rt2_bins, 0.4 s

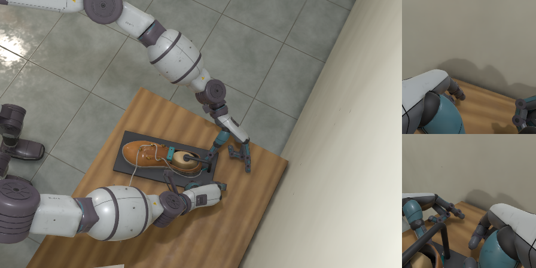R 953 -107 50, -4 50 -86, 99 13 3, 7, tips 24 39 133, 27 78 135, 9 54 93. L 1015 -16 30, -4 -82 -57, -100 4 1, 85, tips 21 14 152, 21 -129 153, 9 -54 93. Base. Camera 935 -516 1613, -2 35 -94, 98 19 5

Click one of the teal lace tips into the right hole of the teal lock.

0 128 128 128 128 128 128 240 128 128 128 128 128 128 128 128 128 128 126 126 128 128 128 75 128 128 128 128 128 128 128 128 128 128 128 128
